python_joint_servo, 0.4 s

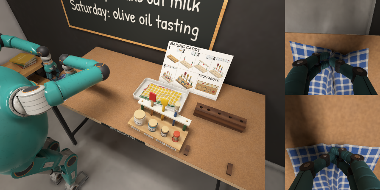R joints 99 38 -78 109 81 -84 -89, 404 -6 17, 0 1 -100, -100 -3 0, 0, tips 0 -3 145, 12 3 146, -12 -1 147. L joints 88 71 -74 126 -99 80 77, 400 195 17, 1 0 -100, 100 3 1, 0, tips 0 1 140, 12 -15 145, -12 -14 146. Torso joints 419. Base. Camera -117 -849 828, 61 35 -71, 50 -87 0
right.servo_j([1.734, 0.671, -1.363, 1.910, 1.419, -1.468, -1.560])
right.gripper.move(0.000)
right.move_thumb(0.000, -0.003, 0.145)
right.move_index(0.012, 0.003, 0.146)
right.move_middle(-0.012, -0.001, 0.147)
left.servo_j([1.540, 1.243, -1.294, 2.195, -1.722, 1.393, 1.346])
left.gripper.move(0.000)
left.move_thumb(0.000, 0.001, 0.140)
left.move_index(0.012, -0.015, 0.145)
left.move_middle(-0.012, -0.014, 0.146)
torso.move(0.419)
base.move(0.000, 0.000, 0.000)

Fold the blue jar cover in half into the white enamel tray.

right.servo_j([1.739, 0.673, -1.358, 1.911, 1.425, -1.472, -1.560])
right.move_thumb(0.000, 0.021, 0.128)
right.move_index(0.012, -0.017, 0.134)
right.move_middle(-0.012, -0.020, 0.134)
left.servo_j([1.545, 1.247, -1.289, 2.197, -1.714, 1.398, 1.344])
left.move_thumb(0.000, -0.016, 0.130)
left.move_index(0.012, 0.004, 0.137)
left.move_middle(-0.012, 0.006, 0.137)
